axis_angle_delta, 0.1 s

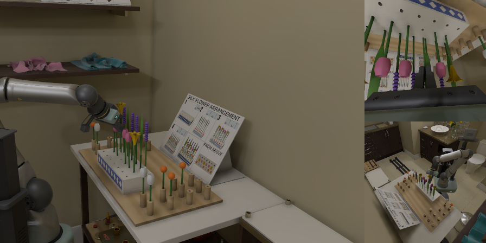R 303 -204 204, 66 -26 -71, 37 93 0, 3. Camera -920 -733 670, 93 21 -31, 24 -97 4

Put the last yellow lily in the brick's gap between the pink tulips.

position: 0.1 0.0 -1.4; rotation: 0.34 0.89 -0.32 0.3; gripper: 0.0
